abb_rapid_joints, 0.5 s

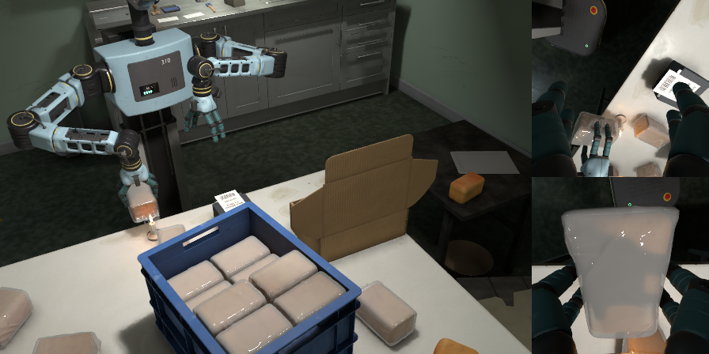R joints 76 63 -90 118 88 -86 -25, 371 -228 111, -17 3 -98, 17 98 0, 77, tips 18 -44 131, 19 49 131, -19 47 131, -19 -46 131. L joints 84 31 -74 121 91 -98 -71, 361 38 251, 4 -10 -99, 94 34 0, 112, tips 18 66 131, 19 -66 131, -19 -66 131, -19 66 131. Torso joints 725. Base. Camera 1719 -562 1064, -70 43 -57, 55 83 -6
T_ROB_R: MoveAbsJ [75.8,63.2,-89.8,118.4,87.5,-86.1,-24.9], vmax, fine, tool0;
T_ROB_R: g_MoveTo 76.8;
T_ROB_R: Set_thumb [18.5,-44.4,131.3];
T_ROB_R: Set_index [18.6,48.6,131.3];
T_ROB_R: Set_middle [-18.6,46.8,131.1];
T_ROB_R: Set_ring [-18.6,-45.6,131.3];
T_ROB_L: MoveAbsJ [84.4,31.3,-73.8,120.9,90.6,-98.2,-71.2], vmax, fine, tool0;
T_ROB_L: g_MoveTo 111.7;
T_ROB_L: Set_thumb [18.4,65.7,131.2];
T_ROB_L: Set_index [18.6,-65.9,131.3];
T_ROB_L: Set_middle [-18.6,-65.6,131.2];
T_ROB_L: Set_ring [-18.6,66.0,131.1];
Set_torso [724.7];
Set_base [0.0,0.0,0.0];

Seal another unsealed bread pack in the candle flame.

T_ROB_R: MoveAbsJ [75.8,60.3,-89.5,117.7,87.5,-86.4,-22.8], vmax, fine, tool0;
T_ROB_R: g_MoveTo 62.2;
T_ROB_R: Set_thumb [18.5,-40.5,131.4];
T_ROB_R: Set_index [18.6,43.4,131.7];
T_ROB_R: Set_middle [-18.6,41.1,131.5];
T_ROB_R: Set_ring [-18.6,-40.9,131.6];
T_ROB_L: MoveAbsJ [84.4,31.3,-73.8,121.0,90.6,-98.2,-71.2], vmax, fine, tool0;
T_ROB_L: Set_thumb [18.4,65.8,131.2];
T_ROB_L: Set_middle [-18.6,-65.6,131.6];
Set_base [0.0,0.1,0.0];
